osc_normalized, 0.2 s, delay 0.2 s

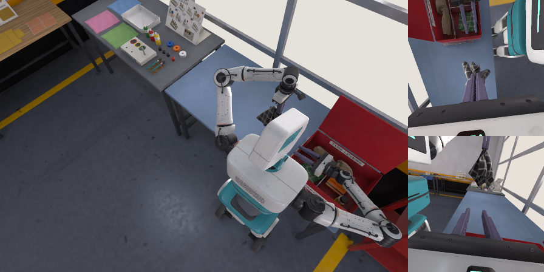R 346 -36 213, 3 98 -18, 100 -3 0, 36. L 355 144 425, 0 0 -100, -100 3 0, 3. Base. Camera -379 -137 1489, 30 39 -87, 69 -72 -8

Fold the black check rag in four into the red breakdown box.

[0.000, 0.000, 0.000, 0.000, 0.000, 0.000, 0.44, -0.003, 0.002, 0.328, 0.001, -0.004, 0.001, 0.92, 0.000, 0.000, 0.000]
